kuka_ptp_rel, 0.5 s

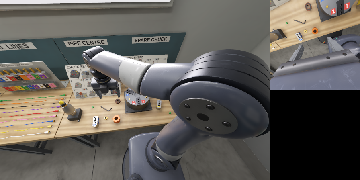R joints -45 11 87 0 83 45, 322 260 300, 0 0 -100, 0 -100 0, 86. Torso joints 538. Base. Head -5 50. Camera 17 148 699, 64 -6 -77, -9 -100 0

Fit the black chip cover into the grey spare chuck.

PTP_REL {A1 19.71, A2 -10.25, A3 18.73, A4 0.13, A5 -8.54, A6 -20.23}
GRIP(72.0)
